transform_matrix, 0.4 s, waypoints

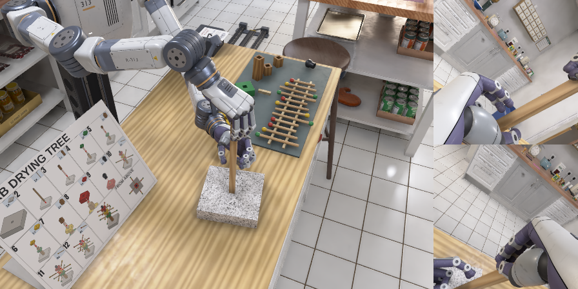R 819 -102 279, 11 4 -99, 95 28 12, 0, tips 15 43 123, 21 52 126, 4 53 124, -13 49 122, -28 50 110. L 804 -100 158, 55 -83 4, -83 -55 1, 32, tips 15 -23 124, 23 -70 125, 7 -70 125, -10 -40 66, -21 -39 60. Base. Camera 1229 -622 882, -48 52 -70, 73 68 1
right matrix: -0.279 0.954 0.113 0.819 0.960 0.276 0.038 -0.102 0.006 0.119 -0.993 0.279; gripper: 0.000; thumb: 0.015 0.043 0.123; index: 0.021 0.052 0.126; middle: 0.004 0.053 0.124; ring: -0.013 0.049 0.122; little: -0.028 0.050 0.110
left matrix: -0.012 -0.832 0.555 0.804 0.035 -0.555 -0.831 -0.100 0.999 0.009 0.036 0.158; gripper: 0.032; thumb: 0.015 -0.023 0.124; index: 0.023 -0.070 0.125; middle: 0.007 -0.070 0.125; ring: -0.010 -0.040 0.066; little: -0.021 -0.039 0.060
base: 0.000 0.000 0.000

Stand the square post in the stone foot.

right matrix: -0.279 0.954 0.111 0.820 0.960 0.277 0.038 -0.102 0.006 0.117 -0.993 0.269; thumb: 0.018 0.066 0.113; index: 0.020 0.036 0.119; middle: 0.005 0.048 0.122; ring: -0.013 0.048 0.122; little: -0.028 0.049 0.110
left matrix: -0.012 -0.832 0.555 0.804 0.035 -0.555 -0.831 -0.100 0.999 0.010 0.036 0.157; gripper: 0.031; thumb: 0.016 -0.023 0.124; ring: -0.010 -0.040 0.065; little: -0.022 -0.039 0.060
